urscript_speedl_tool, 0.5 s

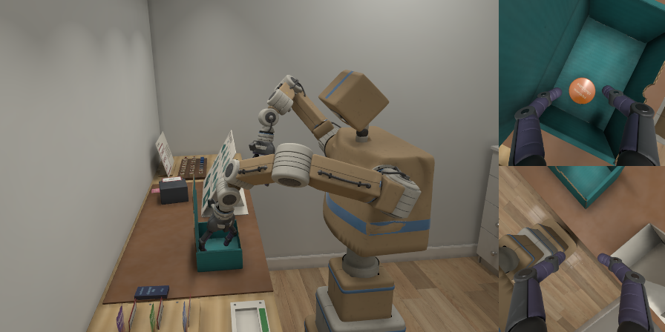R 25 505 1408, -16 97 -21, -77 1 64, 50, tips 0 -34 146, 0 33 147. L -126 635 1154, -22 92 33, 83 0 56, 63, tips 0 40 146, 0 -40 147. Base. Camera 693, -1 30 95, 100 3 0

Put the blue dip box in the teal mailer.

speedl(in_tool([0.000, 0.000, 0.000, 0.00, 0.00, 0.00]), a=5) # right
rq_move(153) # right
set_thumb([0.000, 0.000, 0.000]) # right
set_index([0.000, 0.000, 0.000]) # right
speedl(in_tool([-0.053, -0.038, -0.142, 0.17, 0.05, -0.23]), a=5) # left
rq_move(122) # left
set_thumb([0.000, 0.000, 0.000]) # left
set_index([0.000, 0.003, 0.000]) # left
set_base([0.000, 0.000, 0.000])
